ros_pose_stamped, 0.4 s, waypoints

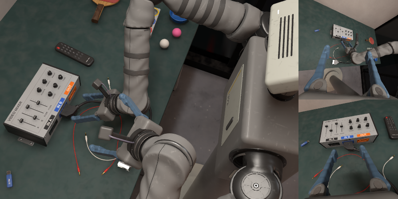R 557 -29 102, 75 -9 -66, -11 -99 0, 78. L 400 159 433, 57 -49 -66, -29 -87 39, 124. Camera 295 514 1201, 3 -50 -86, -97 -21 8
right_pose: {position: {x: 0.5572, y: -0.0287, z: 0.1024}, orientation: {x: 0.909, y: -0.050, z: 0.412, w: 0.025}}
right_gripper: {position: 0.0784}
left_pose: {position: {x: 0.3997, y: 0.1593, z: 0.4334}, orientation: {x: 0.908, y: -0.071, z: 0.335, w: 0.242}}
left_gripper: {position: 0.1240}

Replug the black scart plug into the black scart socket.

right_pose: {position: {x: 0.5608, y: -0.0296, z: 0.0932}, orientation: {x: 0.909, y: -0.065, z: 0.411, w: 0.026}}
left_pose: {position: {x: 0.3997, y: 0.1592, z: 0.4334}, orientation: {x: 0.908, y: -0.071, z: 0.335, w: 0.243}}
